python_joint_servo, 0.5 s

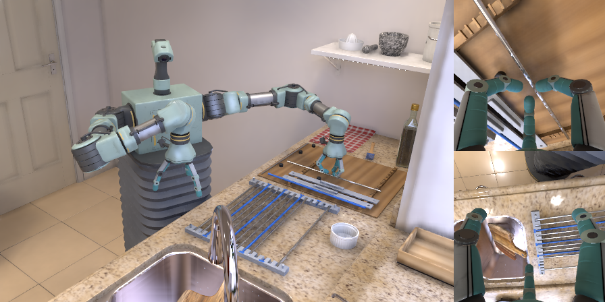R joints 96 29 -70 110 -130 140 134, 428 -107 439, -1 0 -100, 22 97 0, 142, tips 0 -82 147, 71 41 147, -71 41 147. L joints 116 83 -122 86 -118 102 83, 388 599 284, -1 -1 -100, -39 92 0, 23, tips 0 20 133, 17 -10 132, -17 -10 133. Torso joints 370. Base. Camera 1557 -613 1128, -78 47 -42, 50 86 2
right.servo_j([1.678, 0.499, -1.229, 1.920, -2.275, 2.442, 2.333])
right.gripper.move(0.142)
right.move_thumb(0.000, -0.082, 0.147)
right.move_index(0.071, 0.041, 0.147)
right.move_middle(-0.071, 0.041, 0.147)
left.servo_j([2.025, 1.456, -2.127, 1.505, -2.060, 1.774, 1.451])
left.gripper.move(0.023)
left.move_thumb(0.000, 0.020, 0.133)
left.move_index(0.017, -0.010, 0.132)
left.move_middle(-0.017, -0.010, 0.133)
torso.move(0.370)
base.move(0.000, 0.000, 0.000)

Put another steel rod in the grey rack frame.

left.servo_j([1.998, 1.454, -2.130, 1.503, -2.042, 1.730, 1.473])
left.move_thumb(0.000, 0.019, 0.132)
left.move_index(0.017, -0.011, 0.133)
